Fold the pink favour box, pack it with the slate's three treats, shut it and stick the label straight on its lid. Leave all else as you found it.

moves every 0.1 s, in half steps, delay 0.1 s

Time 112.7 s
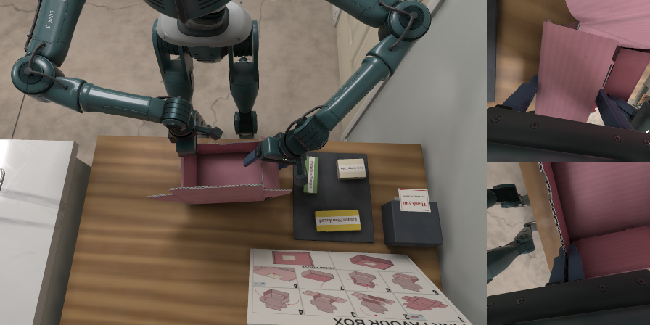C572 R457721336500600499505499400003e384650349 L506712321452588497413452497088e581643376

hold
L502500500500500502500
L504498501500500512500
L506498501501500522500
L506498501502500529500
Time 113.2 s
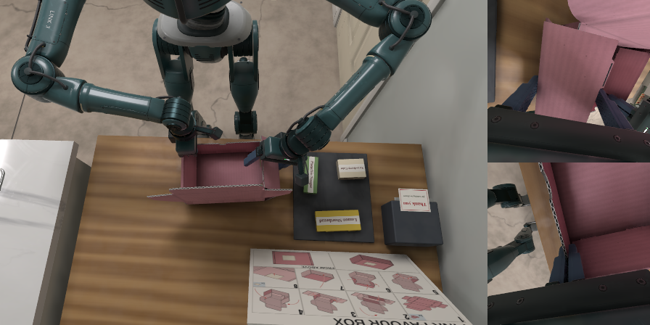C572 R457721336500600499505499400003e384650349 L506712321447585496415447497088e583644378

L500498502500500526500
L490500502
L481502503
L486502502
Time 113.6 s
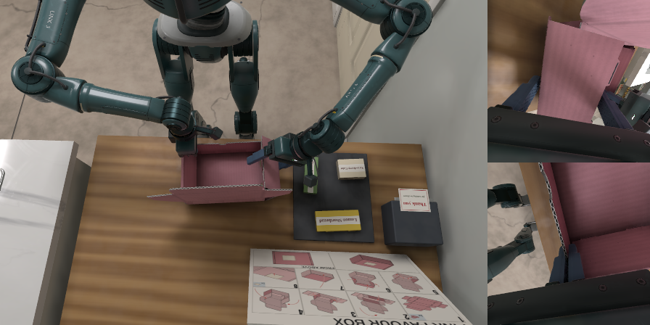C572 R457721336500600499505499400003e384650349 L505711321436576496424435497088e584646380

hold
hold
L500502500500500500460
L500502500500500500460
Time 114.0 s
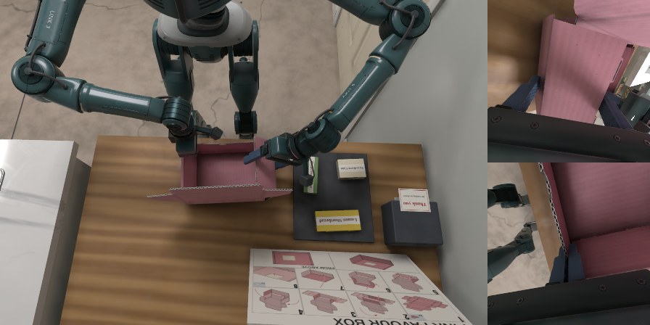C572 R457721336500600499505499400003e384650349 L504712322436576496424436497085e583646380

L500500500500500500460
hold
R506504503
hold
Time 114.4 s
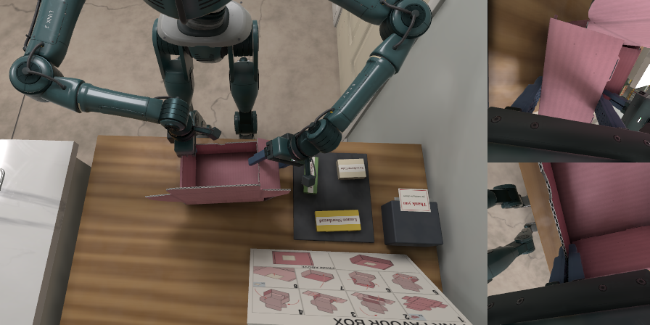C572 R456721336502600499505499400003e383650350 L506713321439579496421439497073e583646380

hold
hold
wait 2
L488494500501500508510
L494496499501500506519
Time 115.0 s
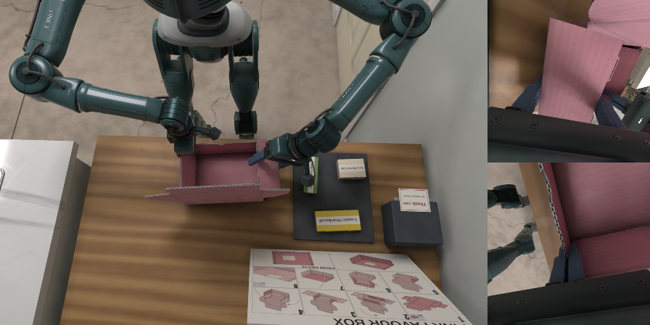C572 R456721336501600499505499400003e383650350 L506713321439579496421439497073e583646380

L504500501500498502500
L512504500500498498500
L508504499
hold
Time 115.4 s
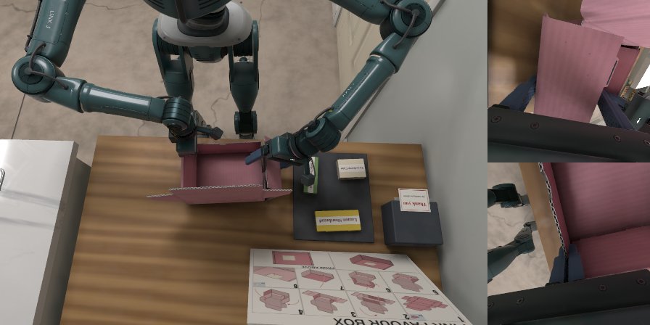C572 R457721336500600499505499400003e385650349 L507713321440580496420439497092e584646380

hold
hold
hold
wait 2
L518478503
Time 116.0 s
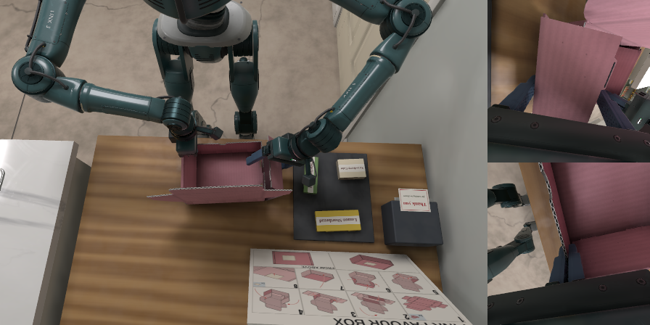C572 R457721336500600499505499400003e385650349 L507713321439579496421439497092e584646380

L538458506500500500497
L548448505
L548452505502500500489
L554464504
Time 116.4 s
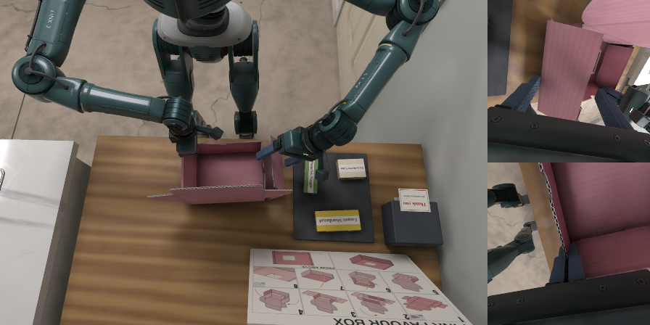C572 R457721336500600499505499400003e385650349 L515703323439579496421439497080e587642387

L558478503502500502487
L558500503
L551518500501502504497
L536536500501502504500e501502504
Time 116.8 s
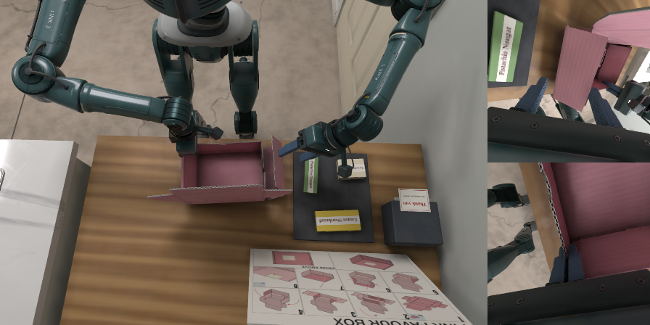C572 R457721336500600499505499400003e385650349 L527702323438578496422438497066e590641392

L522544499501500504500e498506498
L508530499e498506498
L502512500500500502500e500502500
L500502500
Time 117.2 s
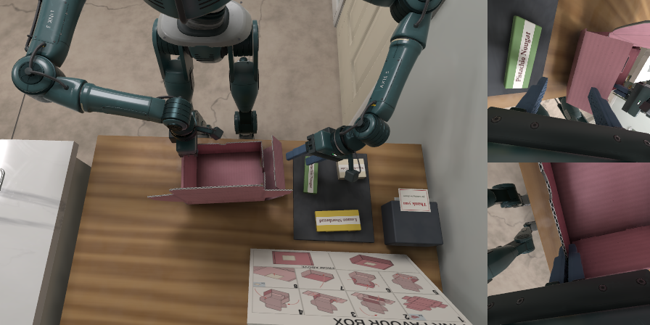C572 R457721336500600499505499400003e385650349 L530708324436576497424436497066e590642392

hold
L498500500
L486502500
L472504500
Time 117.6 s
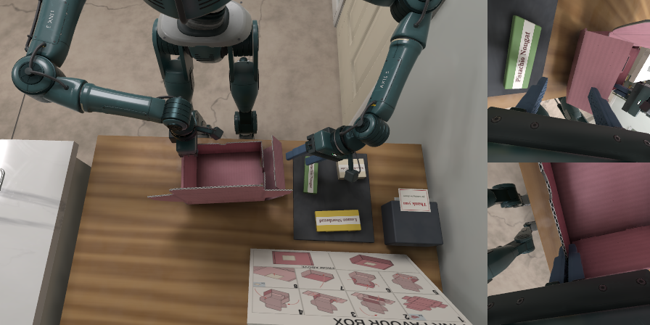C572 R457721336500600499505499400003e385650349 L529708324436576497424435497066e590642392

L464506500
L464504500
L464504499
L466504499
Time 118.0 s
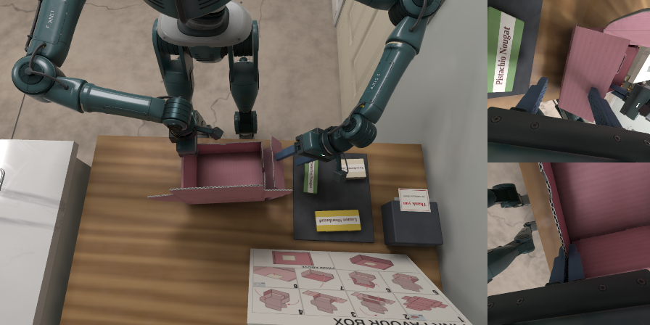C572 R457721336500600499505499400003e385650349 L521709323436577497424436497066e588643389

L464504499
L464504499500500500497
L464504499
L466506499500500498496
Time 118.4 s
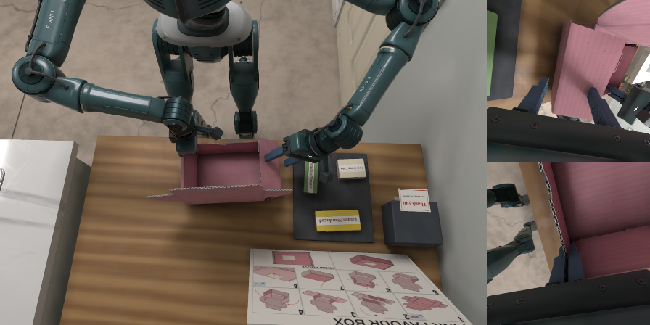C572 R457721336500600499505499400003e385650349 L514710323436577497424436496063e587644385

L466506499499500492500
L466504499500500488493
L468506499501500480500e479488462
L472508500502500472495
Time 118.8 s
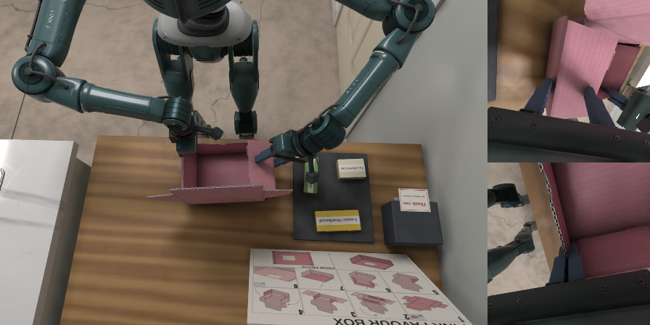C572 R457721336500600499505499400003e385650349 L507711323443582497418443496052e584644380

L478510499501500466500
L484510500501500464500
L490512498502500462500
L494512499501498466500
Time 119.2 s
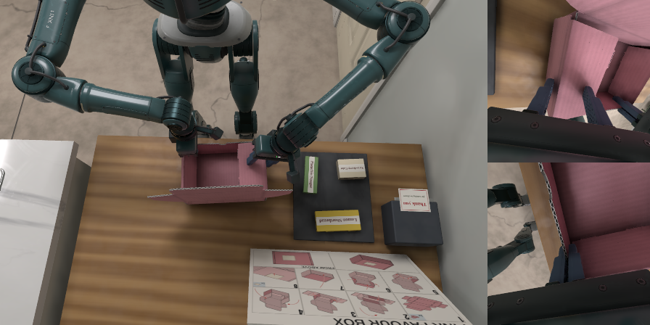C572 R457721336500600499505499400003e385650349 L503713323466594499406466496048e577640370

L496508497499498478500
L498504498499500492497
L500502500
hold
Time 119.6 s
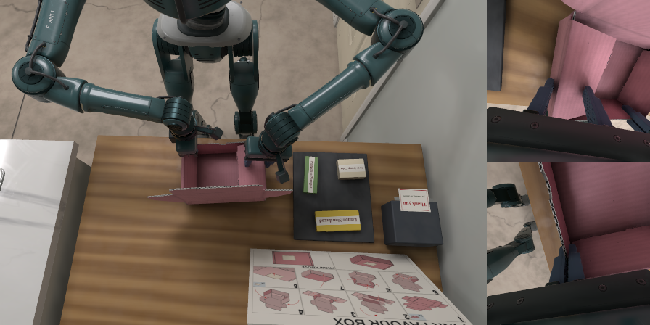C572 R457721336500600499505499400003e385650349 L503714323476597498403476495045e574640366

hold
hold
L499506494496500485500
L498512488490498470500
L497516479486498470500
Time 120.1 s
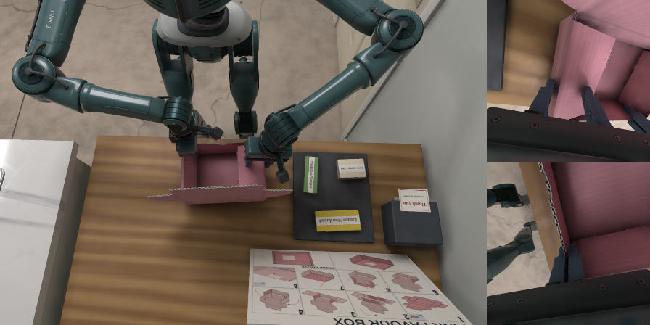C572 R457721336500600499505499400003e385650349 L503715322483598497402482496045e571639363

L499520478482498475500
L501524478478498483500
L499524478477498488500
L501526478477500494497
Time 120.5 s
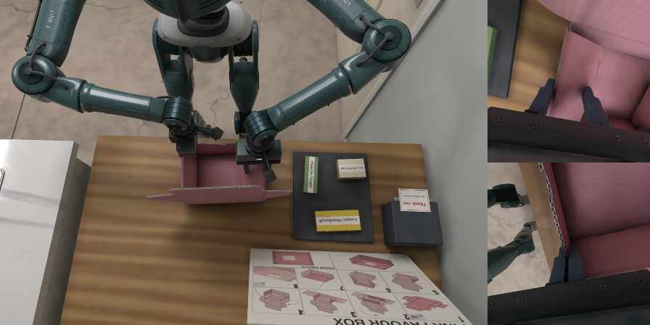C572 R457721336500600499505499400003e385650349 L503719318500599484400499495045e566640358

L501524480476500498496
L500514488484500500500
L499508496494500501500
hold
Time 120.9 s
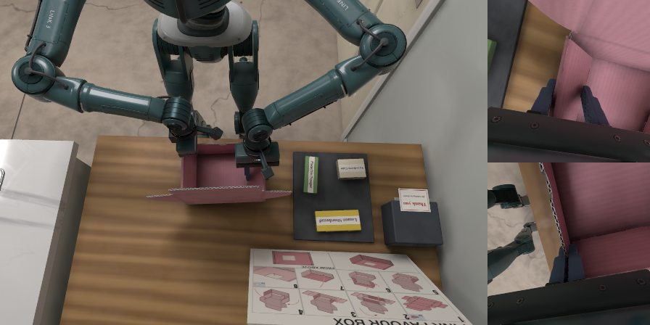C572 R457721336500600499504499400003e384650349 L503722315502596471400501495041e566641359

hold
hold
L498502500500500500503
hold
hold
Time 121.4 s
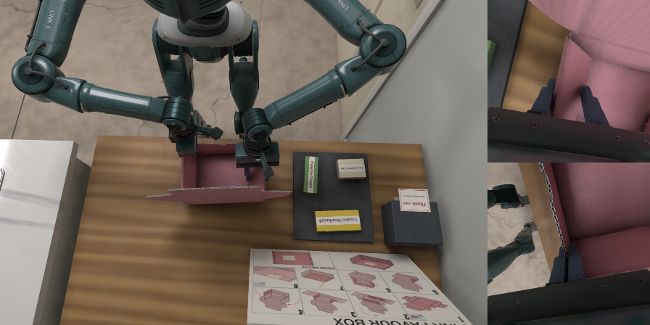C572 R457721336500600499504499400003e384650349 L503722315502595470400500495044e566642359

L500502500500500500497
hold
L500502500502500500490
hold
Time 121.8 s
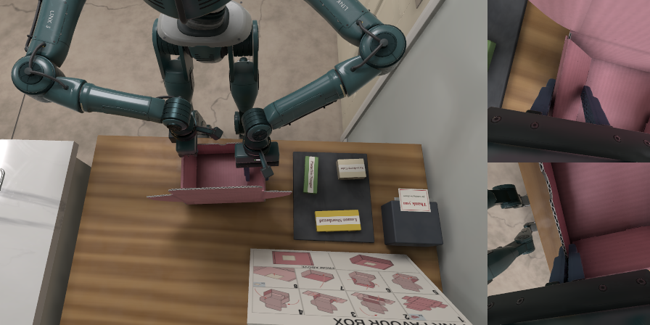C572 R457721336500600499504499400003e384650349 L504722315502595470400501495038e566642359

L492500499500500502508
hold
hold
hold
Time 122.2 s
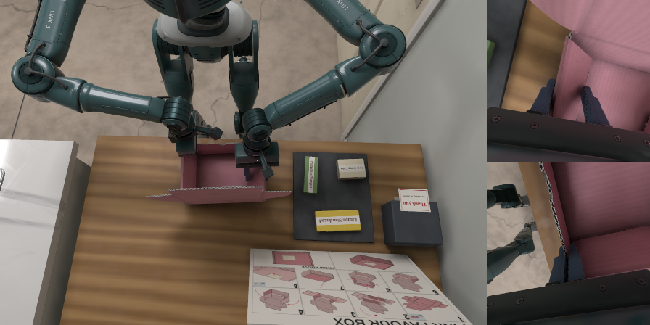C572 R457721336500600499504499400003e384650349 L503722315502595470400500495043e566642359

hold
L503512494494500499500
L503520490490500500490
L505524491488500500493e502510502
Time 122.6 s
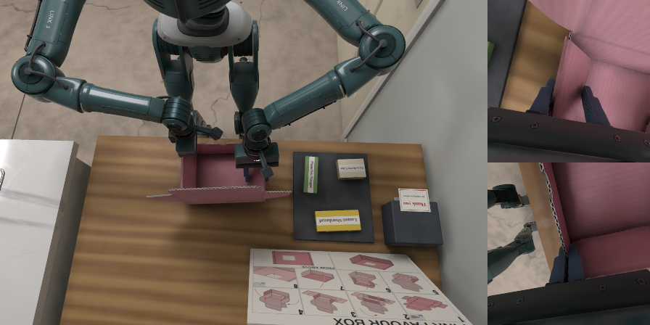C572 R457721336500600499504499400003e384650349 L503724314502594467400500495041e566643359

L509518491490500500490e502504502
L509510495494500499488
L510502498498500500479
L510500500
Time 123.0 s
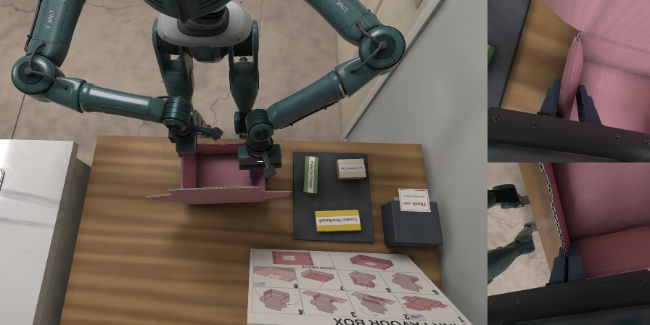C572 R457721336500600499504499400003e384650349 L506726313502593462400500495018e567643360

L508498499
L506498499500500500500
hold
hold
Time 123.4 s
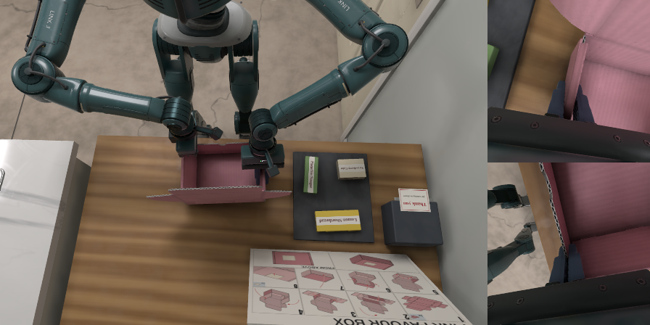C572 R457721336501600499505499400003e384650349 L507726313501593462400500496013e568643361

L502498498500500500494
L500498498500500500494
L498500498500500500495
L498500498498500500495
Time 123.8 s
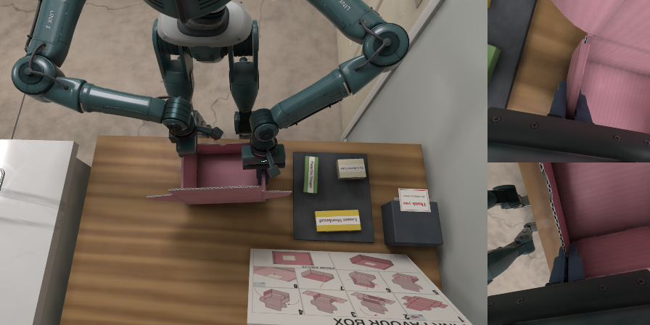C572 R457721336501600499504499400003e384650349 L508726313502593463400500496008e568643361

hold
hold
hold
hold
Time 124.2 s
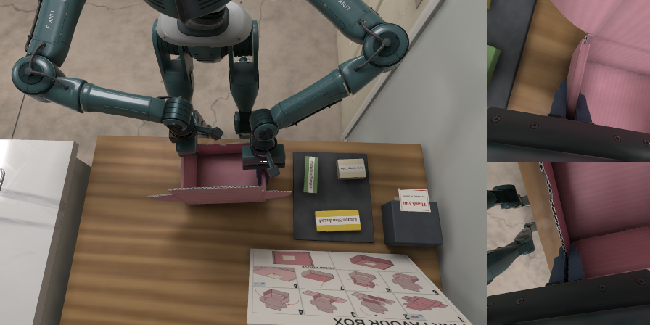C572 R457721336500600499504499400003e385650349 L508726313502593462400500496008e568643361

L500506498492498501509
L501512496486498500500
L501518496486498500500
L500524498494498501509
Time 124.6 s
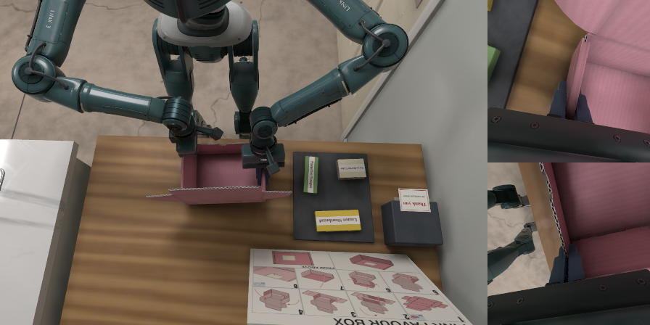C572 R457721336500600499504499400003e385650349 L508727312502590456400500496009e569644362

L502526498
L502526500502500500500
L500526500
hold
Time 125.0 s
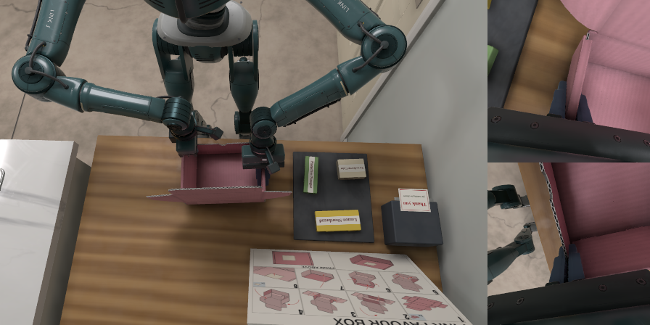C572 R457721336500600498504498400003e385650349 L507728312502590456400500495010e569645361

hold
hold
hold
hold
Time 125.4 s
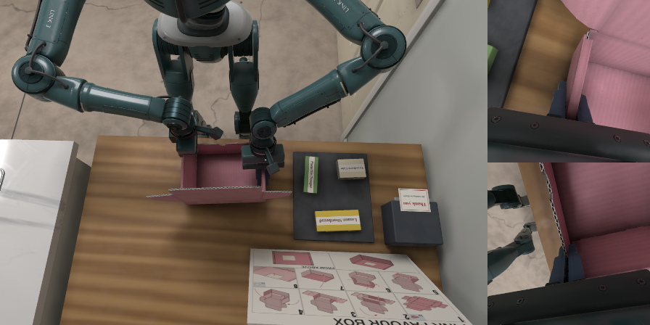C572 R457721336500600498504498400003e385650349 L507728312502590457400500495010e568645361

L502516498498500500490
L502508498
L500502500
L500496500
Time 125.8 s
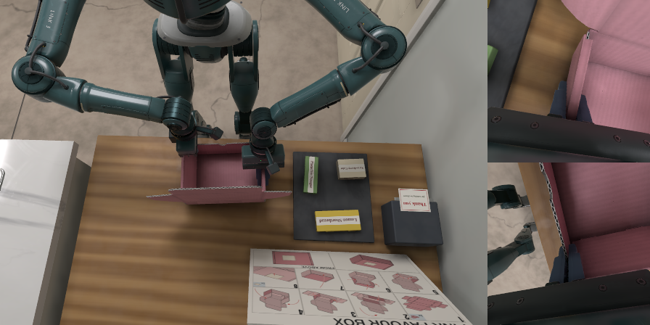C572 R457721336500600499504499400003e384650349 L508728312502590457400500495009e569645361

L500494500
hold
hold
R500504502502498502521
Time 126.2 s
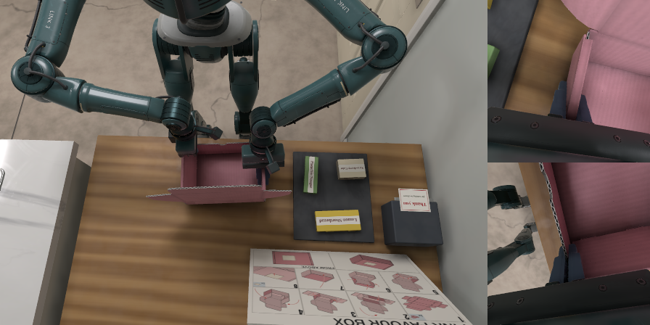C572 R457721336501600499504499400003e384650349 L508728313503590456400500495008e569645362

hold
R500502502
hold
hold
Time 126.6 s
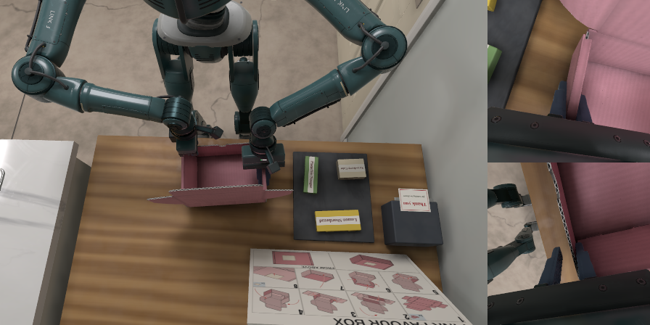C572 R457721336500600499505499400023e385650349 L508727312504589456400501494008e569645361

R500502498
hold
hold
R500496498500500500503
R500474498500500500503
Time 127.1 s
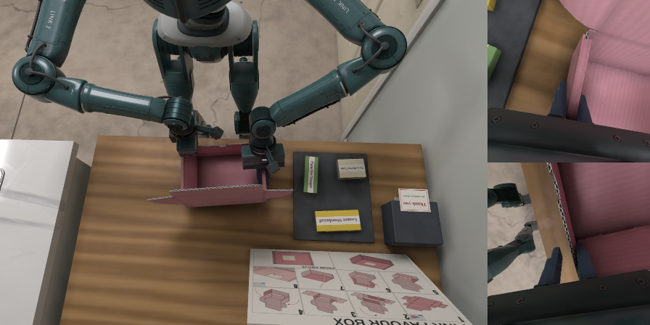C572 R457721336500600500505500400026e385650349 L508727312504589456400501493008e568645361

R500446498
R498430498
R498428498
R497430495500500498500
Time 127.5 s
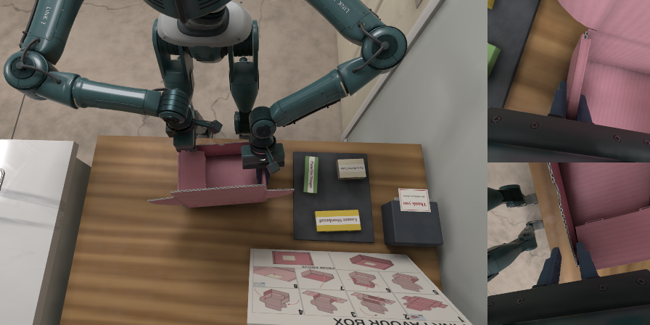C572 R457709336500600500505500400026e383643348 L507728313503590456400500495008e569645361

R489436494501500492505
R466448483500500476500
R444464471500500460506
R427482461502502448500
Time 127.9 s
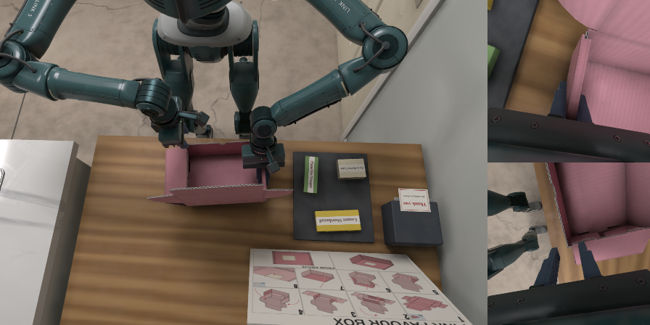C572 R451698332517599500505499400034e369641353 L508728313502590456400500495008e569645362

R420494455503502442503
R418500453501500438500
R419500449499500437503
R428502442500502435500
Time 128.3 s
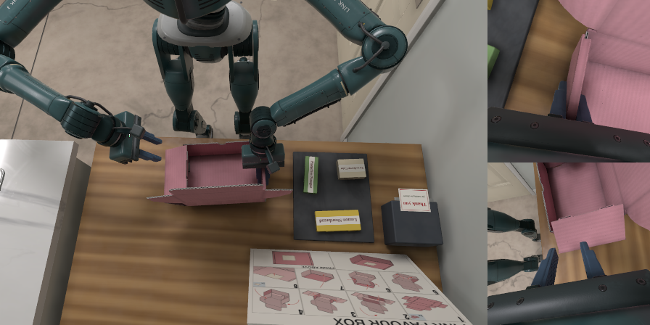C572 R434697323557582503505500400040e347650371 L508727313502590456400500495008e569645362

R443504435500502433500
R469512426500500433500
R491516424498500433500
R507516428499500439500
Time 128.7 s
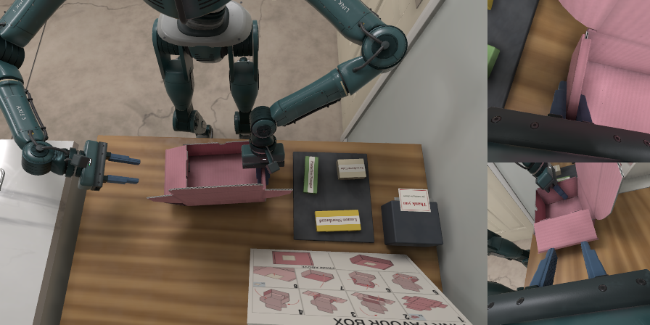C572 R427699308589546504504500400040e350664375 L508727313503590456400500495008e569645362

R514516435500500447500
R523516445499500455500
R534522461499500467500
R542524474501500482500
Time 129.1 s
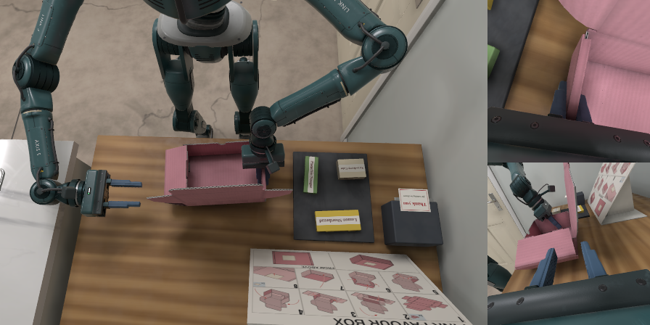C572 R431703296599514503503500400040e368674366 L508728312503590456400500495008e569645362

R532516489501498492500
hold
hold
R504498501500500500496
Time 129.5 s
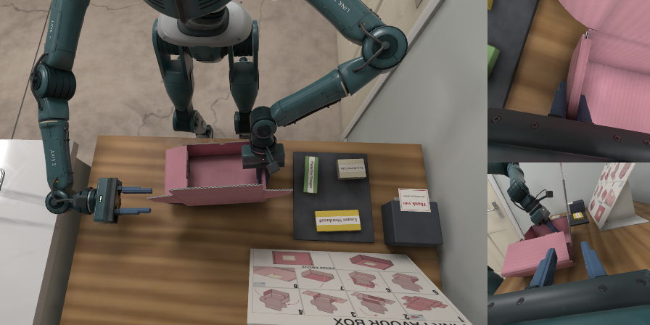C572 R435705295599510504504500400040e374675364 L508728313503590456400500495008e569645362

R525498498498500498500
R547496497499498494496
R557496499501498492500
R557494499501498492496
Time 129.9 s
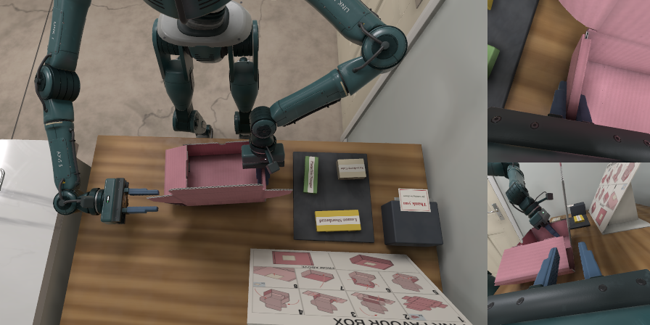C572 R442704295600506505505500400032e378676363 L508728312503590456400500495008e569645362

R551498500501498494500
R542498500501500496496
R538500502
R538500504500500500496
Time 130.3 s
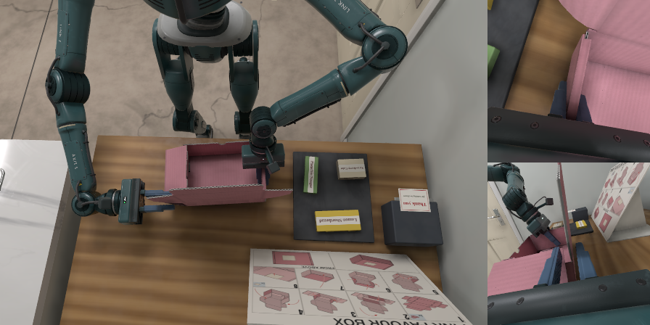C572 R452704295600503505505500400024e383678362 L508728312503590456400500495008e569645362

R538502502
R534502501
R522502501
hold
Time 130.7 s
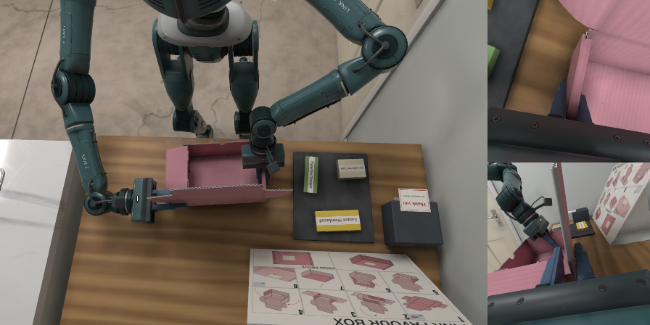C572 R459704296600503506506500400020e386678361 L508728312503590456400500495008e569645362

hold
R498500500500500500480
hold
R500500500
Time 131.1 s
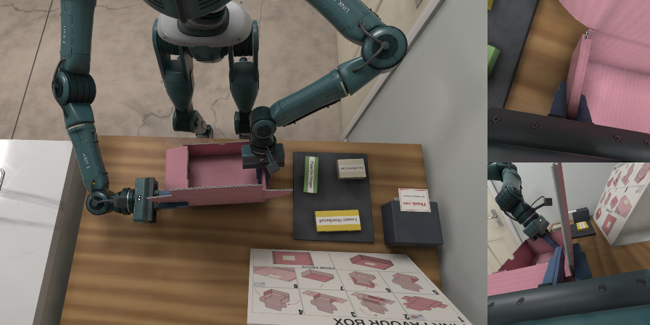C572 R459704296600503506505500400007e386678361 L508728313503590456400501495008e569645362

hold
hold
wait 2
R501500504
R501500508
